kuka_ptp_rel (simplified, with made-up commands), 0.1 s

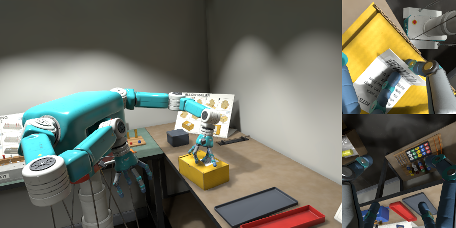R joints 66 61 -57 141 73 -94 39, 343 -197 992, 26 3 -96, 59 79 19, 100, tips 0 -57 123, 57 0 123, 0 56 123, -56 0 124. L joints 71 45 -68 79 102 -83 92, 489 179 917, -22 -26 -94, -63 -70 34, 12, tips 0 19 124, 100 0 105, 0 -6 120, -97 0 107. Torso joints 467. Base. Camera 755 -945 1461, -32 91 -26, 95 31 -8

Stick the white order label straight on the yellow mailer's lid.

R: GRIP(100.6)
L: PTP_REL {A1 0.00, A2 -0.04, A3 0.00, A4 -0.06, A5 -0.01, A6 -0.01, A7 -0.02}
L: GRIP(40.3)
L: SET_thumb({thumb_x 0.0, thumb_y 11.6, thumb_z 0.5})
L: SET_middle({middle_x 0.0, middle_y -1.5, middle_z 0.6})
